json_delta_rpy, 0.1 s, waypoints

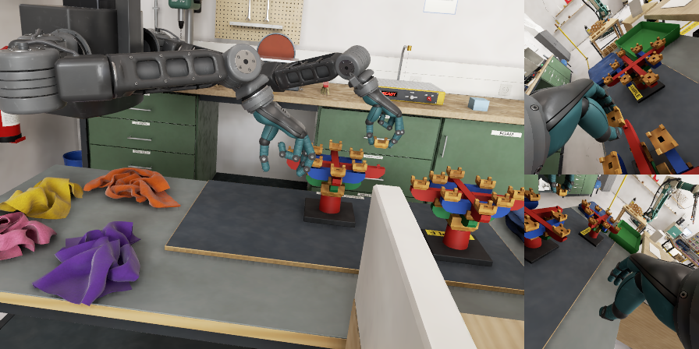R 600 -239 250, -1 0 -100, 98 20 -1, 54, tips 15 12 125, 24 81 126, 7 82 126, -10 40 66. L 785 120 243, -1 -1 -100, -99 -16 1, 32, tips 15 -22 124, 24 -68 125, 6 -68 125, -10 -43 56. Base. Camera 783 -1106 549, -24 91 -34, 96 28 7

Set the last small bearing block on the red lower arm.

{"right": {"position": {"x": -0.2, "y": -0.1, "z": 0.0}, "thumb": {"thumb_x": -0.1, "thumb_y": -0.8, "thumb_z": 0.0}, "index": {"index_x": 0.0, "index_y": 0.1, "index_z": 0.0}, "middle": {"middle_x": -0.1, "middle_y": 0.8, "middle_z": 0.0}, "ring": {"ring_x": 0.0, "ring_y": 0.0, "ring_z": 0.1}}, "left": {"position": {"x": 3.2, "y": 2.9, "z": -38.9}, "rotation": {"roll": 0.5, "pitch": -0.4, "yaw": 0.5}, "grip": 0.18, "thumb": {"thumb_x": 1.2, "thumb_y": -11.7, "thumb_z": -1.8}, "index": {"index_x": -1.4, "index_y": 5.2, "index_z": -1.0}, "middle": {"middle_x": -0.5, "middle_y": 5.5, "middle_z": -1.2}, "ring": {"ring_x": 0.0, "ring_y": 0.0, "ring_z": -0.1}}}
